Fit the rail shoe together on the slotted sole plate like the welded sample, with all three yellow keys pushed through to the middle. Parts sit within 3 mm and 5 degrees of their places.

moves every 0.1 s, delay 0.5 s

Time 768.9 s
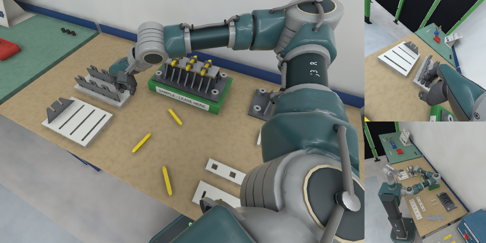C556 R448602350493600503410492542018t515531624i523563625m506563625r490541566l479539560e556545339 E465556

R443505499e444506496
R443505499e443506492
R444505500
R445505500
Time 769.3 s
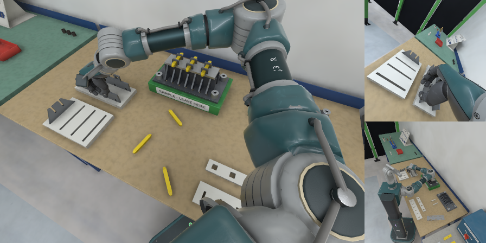C556 R425605351493600504410492542019t515530624i523564625m506564625r490541566l479539560e533546343 E465556

R451506500
R458507500
R471509500
R483510500500501500500
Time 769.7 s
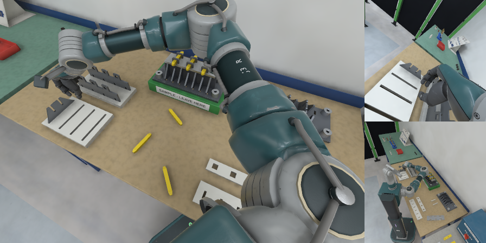C556 R402605351493600503410492543019t515530624i523564625m506564625r490541566l479539560e510547340 E465556

R493508500
hold
R499500499501500501500
R500499499
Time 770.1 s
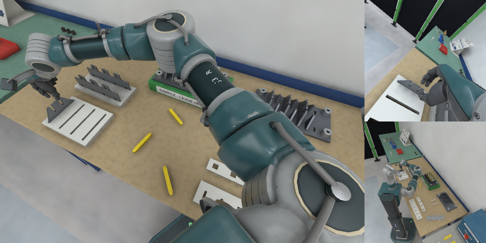C556 R385608351492600503410492543019t515530624i523564625m506564625r490541566l479539560e493552333 E465556

hold
R500501499
R500505499
R499511498t500501500
